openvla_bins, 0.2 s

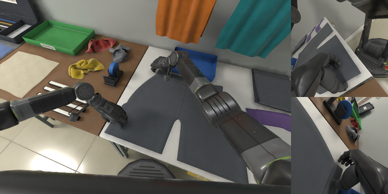R 89 -153 836, 16 26 95, -89 -39 26, 57, tips 15 11 124, 21 83 125, 4 83 125, -12 83 122, -28 86 109. L -148 126 654, 0 55 84, -93 -31 21, 57, tips 15 -11 124, 21 -83 125, 4 -83 125, -12 -84 122, -27 -86 109. Base. Head 3 56. Camera 1433, 0 -55 -83

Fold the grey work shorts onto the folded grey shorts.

128 130 131 128 128 128 153 128 128 128 128 128 128 128 128 128 128 128 128 128 128 128 128 129 130 128 128 128 154 128 128 128 128 128 128 128 128 128 128 128 128 128 128 128 128 128 128 128 128
